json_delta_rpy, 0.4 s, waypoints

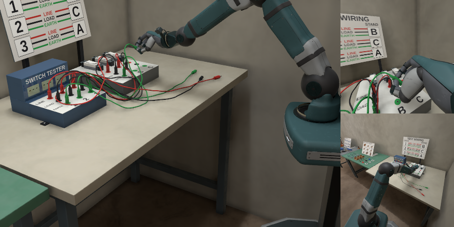R 715 -340 147, 80 9 -59, 30 -92 26, 1, tips 18 35 106, 18 57 108, 6 45 62. Base. Camera 374 1338 667, 11 -90 -43, -99 -12 -1

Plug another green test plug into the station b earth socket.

{"arm": {"position": {"x": 21.0, "y": -2.5, "z": -10.9}, "rotation": {"roll": 12.0, "pitch": -12.0, "yaw": -5.3}, "grip": 0.00, "thumb": {"thumb_x": 2.0, "thumb_y": 8.5, "thumb_z": -4.9}, "index": {"index_x": 2.0, "index_y": -7.9, "index_z": -4.8}, "middle": {"middle_x": 0.0, "middle_y": 0.0, "middle_z": -0.1}}}
